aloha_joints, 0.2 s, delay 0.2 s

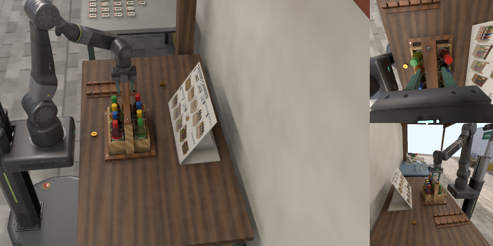R joints -28 20 102 0 58 117, 425 120 228, 0 0 -100, 100 1 0, 50. Torso joints 484. Base. Camera 438 -1366 1500, 13 69 -71, 99 -14 4
[-0.486, 0.351, 1.781, 0.001, 1.013, 2.045, 0.46, 0.484, 0.000, 0.000, 0.000]

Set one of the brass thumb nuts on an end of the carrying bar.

[-0.490, 0.324, 1.744, 0.001, 1.077, 2.041, 0.46, 0.484, 0.000, 0.000, 0.000]
